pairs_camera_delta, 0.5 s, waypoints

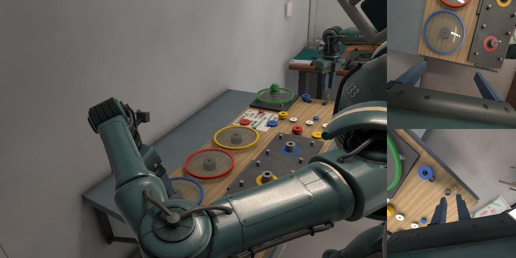R 555 -175 1299, 10 87 48, 93 -26 26, 22. L -102 125 730, 28 71 65, 80 20 -56, 110. Base. Camera 1478, -12 -87 -48

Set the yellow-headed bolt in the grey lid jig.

R: position x=+9 y=+8 z=+17 rotation rx=+0.2 ry=+0.8 rz=+0.3 | L: position x=+0 y=+0 z=+0 | base forward=+0 left=+0 turn_left=+0.0
